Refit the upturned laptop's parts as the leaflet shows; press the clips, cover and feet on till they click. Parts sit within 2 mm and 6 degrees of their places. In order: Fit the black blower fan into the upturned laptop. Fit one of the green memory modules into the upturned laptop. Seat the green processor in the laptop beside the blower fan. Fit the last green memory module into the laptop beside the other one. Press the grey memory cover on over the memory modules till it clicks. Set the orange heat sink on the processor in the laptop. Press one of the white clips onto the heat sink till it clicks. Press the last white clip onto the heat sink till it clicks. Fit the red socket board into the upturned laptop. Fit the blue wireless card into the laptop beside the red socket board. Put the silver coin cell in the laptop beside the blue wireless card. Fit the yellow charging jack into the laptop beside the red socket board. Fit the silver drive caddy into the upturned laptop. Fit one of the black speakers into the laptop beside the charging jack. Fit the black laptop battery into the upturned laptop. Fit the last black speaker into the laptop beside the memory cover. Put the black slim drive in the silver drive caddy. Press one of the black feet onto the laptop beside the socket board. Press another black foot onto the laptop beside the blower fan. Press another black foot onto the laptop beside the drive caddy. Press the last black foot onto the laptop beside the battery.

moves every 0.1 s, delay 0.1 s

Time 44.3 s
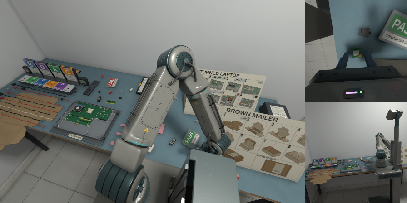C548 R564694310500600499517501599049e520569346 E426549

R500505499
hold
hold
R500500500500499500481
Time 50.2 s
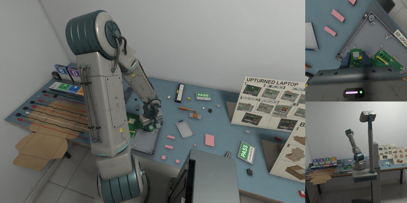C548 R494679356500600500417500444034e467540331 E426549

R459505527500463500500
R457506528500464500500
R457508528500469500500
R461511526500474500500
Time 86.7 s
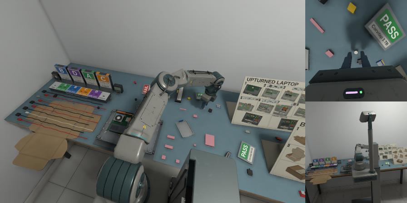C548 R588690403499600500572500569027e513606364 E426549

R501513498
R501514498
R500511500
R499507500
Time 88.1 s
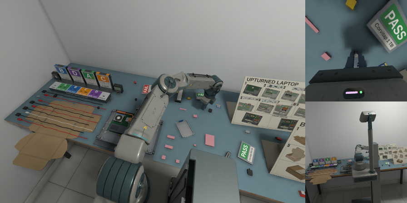C548 R588695402499600500572500569012e514609364 E426549

R489480497500499500500
R478482496
R461485493500497500500
R447488489499495500500e445472508
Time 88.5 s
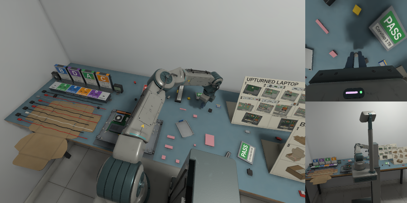C548 R578686400499600501570500571012e502599366 E426549

R439491487499494500500e440474505
R437493487499493500500e441474500
R437495487500492500500e444475495
R436496487500492500500e446476491
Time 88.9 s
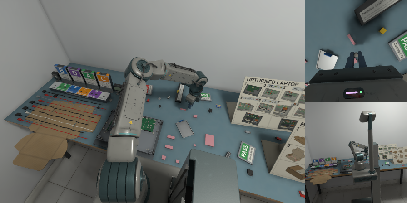C548 R555684395500600500564500577012e477587366 E426549

R436498487499492501500e448479488
R437498488499491501500e450480485
R437499488499491500500e451481481
R437500487500491500500e453482478
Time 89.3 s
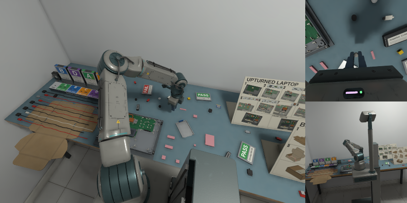C548 R528683390500600500553500585012e455578360 E426549

R437501487500491500500e455483475
R437501487499491500500e457486473
R437501488499491500500e458488471
R437501488500492500500e460489469
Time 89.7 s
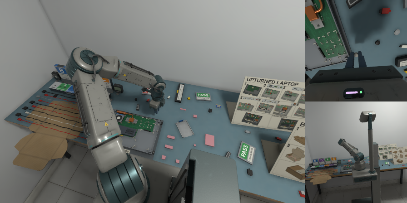C548 R497683383501600500540500592012e436571348 E426549

R437501487500493501500e462490467
R438502487500493501500
R444503489500494500500
R451503490500496500500
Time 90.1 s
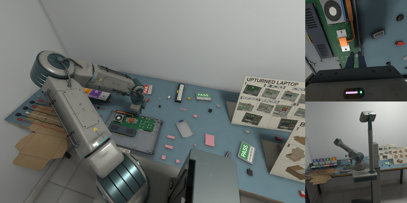C548 R474683378500600500531500595012e420568333 E426549

R466504493
R480504496500499501500
R492503499
hold
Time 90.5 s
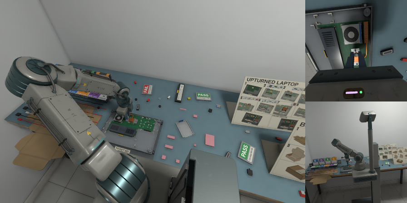C548 R461685376500600500528500596012e416567328 E426549

hold
R500500500
hold
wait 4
R499504500499500498500
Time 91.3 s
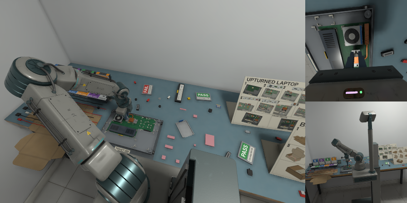C548 R460685376500600500528500596012e416567328 E426549

R498507500499500496500
R498508500
R500507500
R501505500
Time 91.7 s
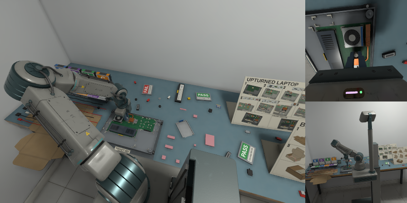C548 R460688376503600499528500596012e414570328 E426549

hold
R501505500
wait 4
R501504500
R501503500
R502502500
hold
R501503499
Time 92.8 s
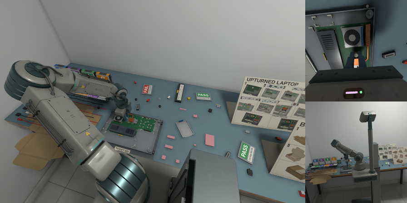C548 R460687376503600499528500596012e414570328 E426549

R499503499
R499502499
R498502500
hold
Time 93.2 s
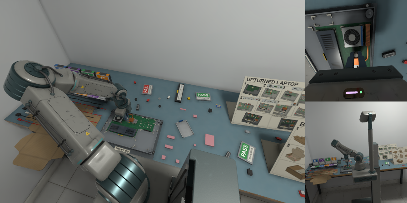C548 R460687376504600499528500596012e413570328 E426549

R498503501
R499503501
R500503502
hold
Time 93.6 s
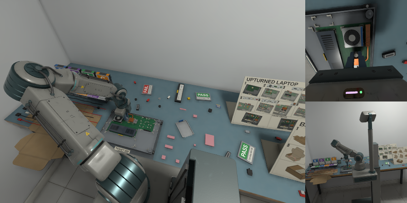C548 R460687376503600499528500596012e413570328 E426549

R501502501
R502502501
R503502500
R502503499
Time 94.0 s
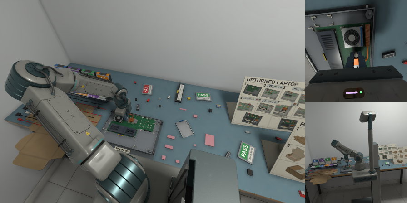C548 R460687376503600499528500596012e414570328 E426549

R502503498
R502502497
R501502497
R499502498
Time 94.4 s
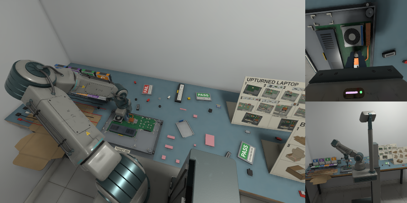C548 R460688376503600500528499596012e414570328 E426549

R499502499
R499503499499499500500
hold
R499503499
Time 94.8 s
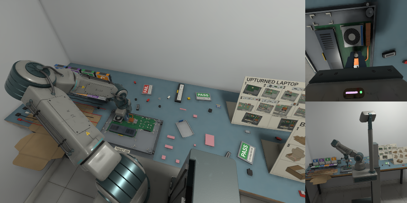C548 R460688376504600499527500596012e414570328 E426549

hold
R500502500
R500502500
R500502500
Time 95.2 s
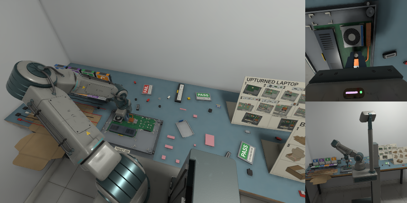C548 R460689376503600499527500596012e414571329 E426549

R500503500
hold
R500504500
hold
R499503500
hold
hold
R500500500
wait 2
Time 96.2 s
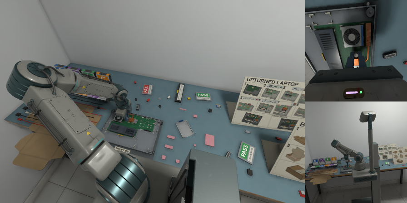C548 R460689376503600499527500596012e414571329 E426549

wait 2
R500504500
R500507500
R500509500
R500510500
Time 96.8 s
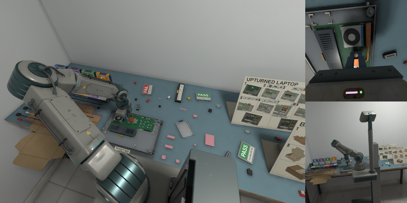C548 R460689376503600499527500596012e414571330 E426549

R500510500
hold
hold
hold
R499505500
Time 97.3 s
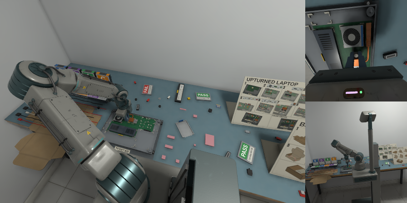C548 R460690376503600499527500596012e414571330 E426549

R500502500
R500500500
R500499500
hold
hold
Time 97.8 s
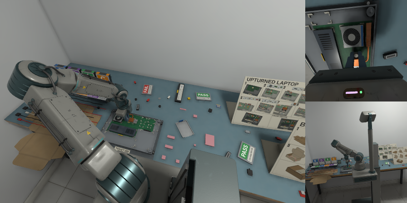C548 R460690376503600499527500596012e414571329 E426549

hold
R500499500500501500510
R500499500500501500506
hold
hold
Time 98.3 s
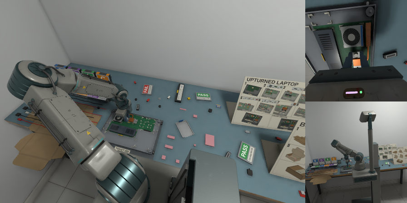C548 R460689376503600499528500596018e414571329 E426549

hold
hold
R500493500
R500484500
R500474500
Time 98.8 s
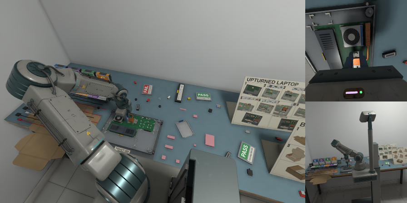C548 R460686376503600499528500596018e414569328 E426549

R500468500
R500473500
R500482499
R500492500
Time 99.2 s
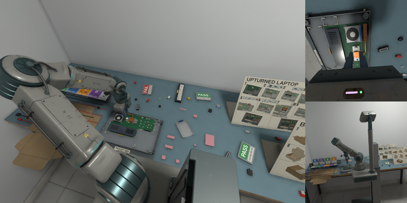C548 R460675376503600499528500596018e416562322 E426549

R500498500
hold
hold
R500498500
R500491500e498493500
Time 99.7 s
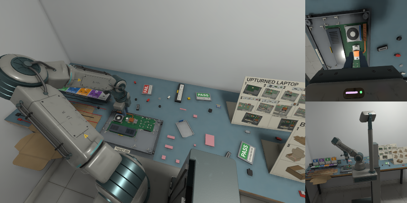C548 R460674376503600499528500596018e416561321 E426549

R500483500e498485501
R500479500e499479501
R501479500e500479501
R500483500e500482501
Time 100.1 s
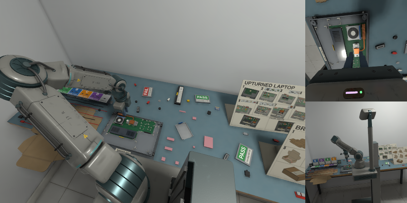C548 R460674376503600499528500596018e415562321 E426549

R500491500e500490501
Re500497500
hold
hold
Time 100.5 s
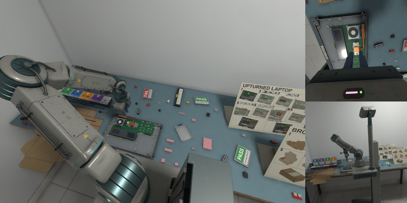C548 R460675376503600499528500596018e415562322 E426549

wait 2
R499500500500499501500
R496502498499498502500
R491505496497497503500
R485509494494496504500e505500506
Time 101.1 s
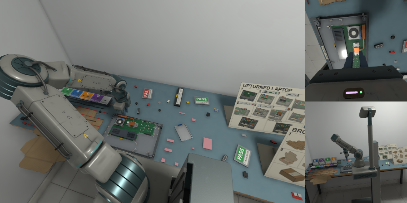C548 R459675375501600498526502596018e416562322 E426549

R479511491493494506500e509498508
R473512488492493508500e511496509
R467511486490491510500e513495511
R461509484489489512500e516495513
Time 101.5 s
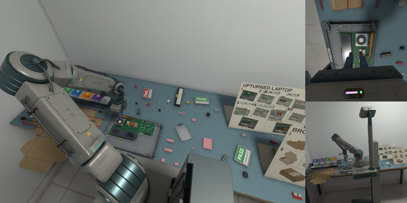C548 R449680371492599486516515598018e420561326 E426549

R457506482489488514500e518494512
R453502480489487516500e519494512
R450495479489485517500e521493512
R448489479490484518500e522492512
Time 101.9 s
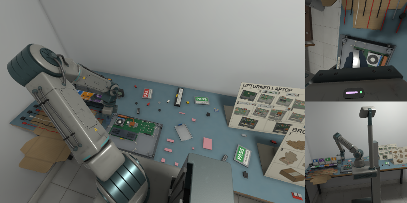C548 R430682363476591467492532594018e428558331 E426549

R447481480491484519500e523491510
R448474480492484520500e523491509
R450467481493484520500e524491507
R454462482495483520500e524491506
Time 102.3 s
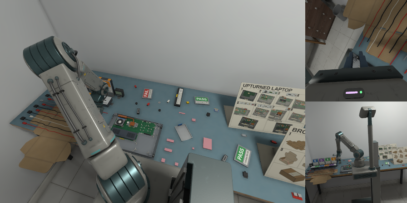C548 R407673354463577448460537584018e438554335 E426549

R458458483496483519500e523491504
R463455484497484518500e522491503
R468454486499486517500e521491502
R474455487500487516500e519491500
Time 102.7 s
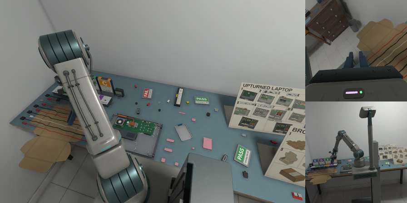C548 R389654346458563435432526569018e447550336 E426549

R479457488500487515500e517492500
R483461489501489513500e515494500
R487466491501491511500e513494499
R491471492501492509500e510495498
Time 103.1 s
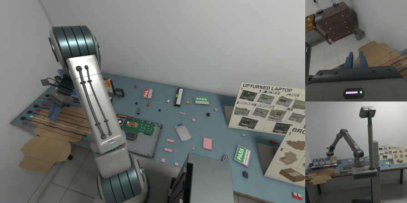C548 R380635341458555428416507554018e454547335 E426549

R493478494501494506500e508497499
R496484496501496504500e506498499
R498491498501497503500
hold
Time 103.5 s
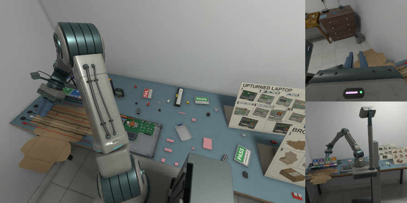C548 R378627339459553426412501548018e456545335 E426549

hold
R500500500
hold
hold
B497500500
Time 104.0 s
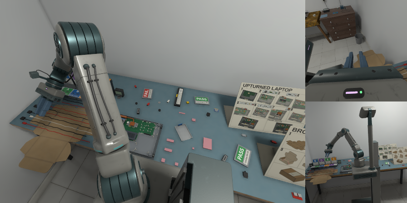C548 R378627339460553426412500547018e456546335 E426549

B492500499
B486500498
B481500497
B475500496
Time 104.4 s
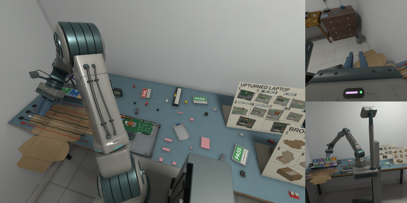C548 R378627339460553426412500547018e456546335 E426549

B470500494
B464500493
B460500493
B455500493
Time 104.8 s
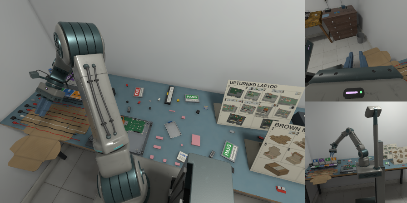C548 R378627339460553426412500548018e456546335 E426549

B451500492
B446501491
B443501491
B439501492
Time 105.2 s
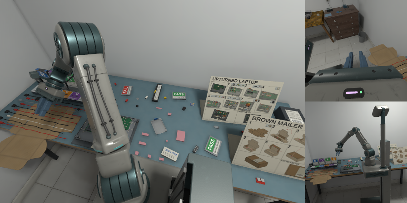C548 R378627339460553426412500548018e453546335 E426549

B436500493
B433501491
B431501489
B430501489
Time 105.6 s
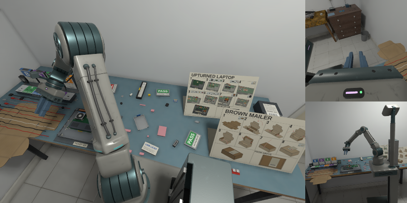C548 R378627339460553426412500548018e456546335 E426549

B428501491
B427501490
B426501489
B426501490
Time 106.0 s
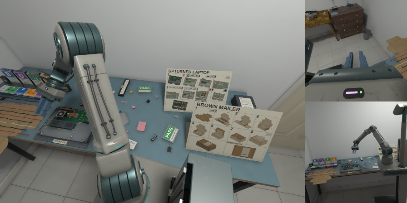C548 R378627339460553426412500548018e456546335 E426549

B426501490
B427501490
B428501490
B430501490
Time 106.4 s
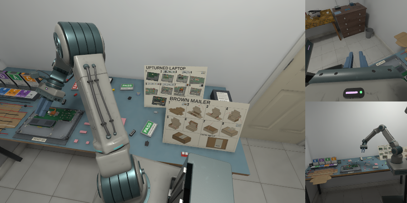C548 R378627339460553426412500548018e456546335 E426549

B432501490
B434501491
B436500492
B440500492
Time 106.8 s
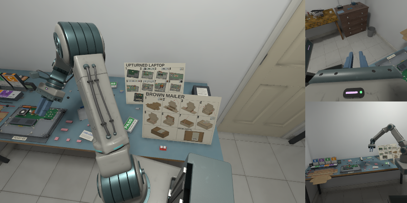C548 R378627339460553426412500548018e456546335 E426549

B444500491
R499500500 B448501490
B452500492
B456500494
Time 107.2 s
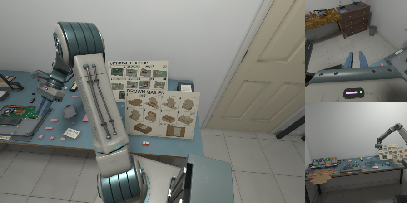C548 R378627339460553426412500548018e456546335 E426549

B460500495
B466500494
B471500495
B477500496
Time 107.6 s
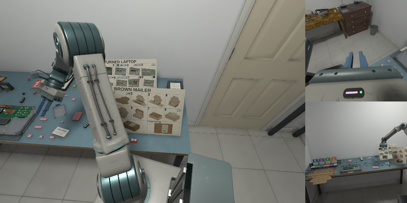C548 R378627339460553426412500548018e456545335 E426549

B482500497
B488500498
B493500499
hold
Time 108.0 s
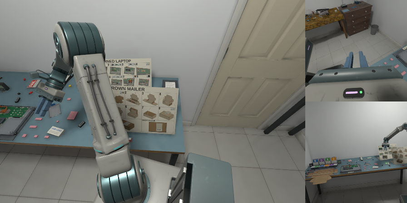C548 R378627339460553426412500548018e456545335 E426549

hold
hold
hold
hold
B500500499
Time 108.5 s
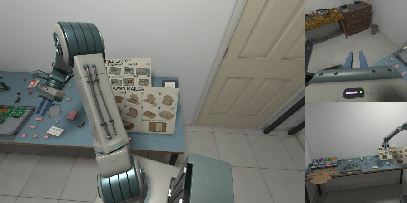C548 R378627339460553426412500548018e456546335 E426549

B502500494
B505500486
B507500476
R500500501 B510500468
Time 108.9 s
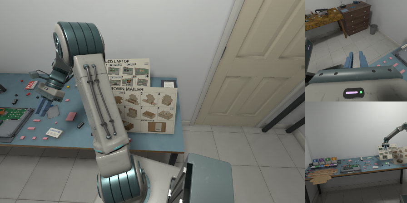C548 R378627339460553426412500548018e456546335 E426549

B512500461
B514499455
B516499449
B519499443
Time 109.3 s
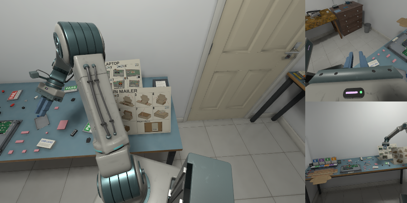C548 R378627339460553426412500548018e456545334 E426549

R500500501 B521499438
B522499432
B523498427
B525498423
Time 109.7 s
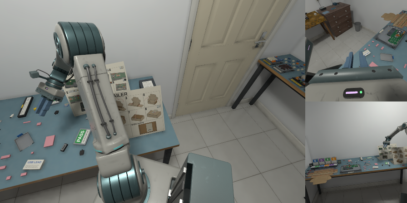C548 R378627339460553426412500548018e456546335 E426549

B526498421
B526498420
R501500500 B527498417
B527497416
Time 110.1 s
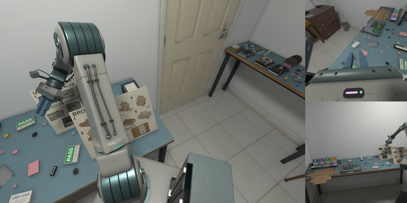C548 R378627339460553426412500547018e456546335 E426549

B527497416
B527497418
B527498421
B526498422
